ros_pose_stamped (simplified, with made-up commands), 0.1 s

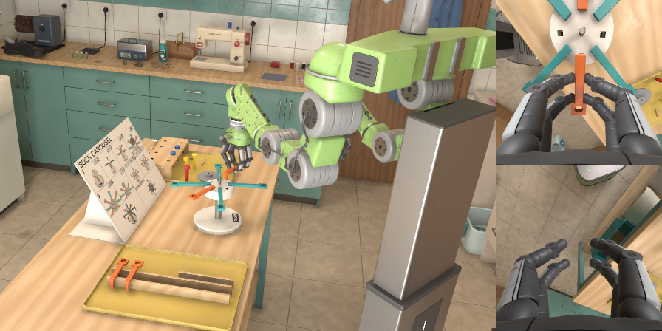R 448 -301 1052, 0 0 -100, 26 97 0, 34, tips 18 -25 146, 18 25 146, -18 25 146, -18 -24 147. L 578 52 1048, -1 1 -100, 99 17 -1, 8, tips 18 12 145, 18 -12 146, -18 -12 146, -18 12 146. Base. Camera -637 1083 1809, 67 -60 -43, -64 -76 7
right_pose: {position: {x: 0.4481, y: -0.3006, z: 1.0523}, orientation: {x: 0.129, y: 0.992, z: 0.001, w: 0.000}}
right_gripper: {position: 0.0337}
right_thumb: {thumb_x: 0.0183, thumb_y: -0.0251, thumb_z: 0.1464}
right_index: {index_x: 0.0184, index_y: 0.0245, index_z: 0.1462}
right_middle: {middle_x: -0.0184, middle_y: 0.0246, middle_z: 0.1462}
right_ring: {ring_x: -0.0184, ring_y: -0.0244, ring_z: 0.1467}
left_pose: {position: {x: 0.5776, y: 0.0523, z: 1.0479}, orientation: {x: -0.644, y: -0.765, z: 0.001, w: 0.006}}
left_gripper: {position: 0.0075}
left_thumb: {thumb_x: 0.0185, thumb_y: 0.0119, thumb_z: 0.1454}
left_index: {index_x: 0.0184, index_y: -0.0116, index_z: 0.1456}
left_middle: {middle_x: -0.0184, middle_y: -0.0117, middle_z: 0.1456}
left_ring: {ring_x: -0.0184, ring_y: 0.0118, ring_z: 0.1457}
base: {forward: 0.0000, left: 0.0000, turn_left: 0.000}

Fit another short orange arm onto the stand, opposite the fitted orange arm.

right_pose: {position: {x: 0.4480, y: -0.3006, z: 1.0524}, orientation: {x: 0.129, y: 0.992, z: 0.000, w: 0.001}}
right_gripper: {position: 0.0339}
right_index: {index_x: 0.0184, index_y: 0.0247, index_z: 0.1462}
right_middle: {middle_x: -0.0184, middle_y: 0.0248, middle_z: 0.1463}
right_ring: {ring_x: -0.0184, ring_y: -0.0247, ring_z: 0.1468}
left_pose: {position: {x: 0.5773, y: 0.0541, z: 1.0482}, orientation: {x: -0.644, y: -0.765, z: 0.001, w: 0.007}}
left_gripper: {position: 0.0000}
left_thumb: {thumb_x: 0.0185, thumb_y: -0.0086, thumb_z: 0.1351}
left_index: {index_x: 0.0184, index_y: 0.0194, index_z: 0.1275}
left_middle: {middle_x: -0.0184, middle_y: 0.0185, middle_z: 0.1284}
left_ring: {ring_x: -0.0184, ring_y: -0.0185, ring_z: 0.1285}
base: {forward: 0.0000, left: 0.0001, turn_left: 0.000}
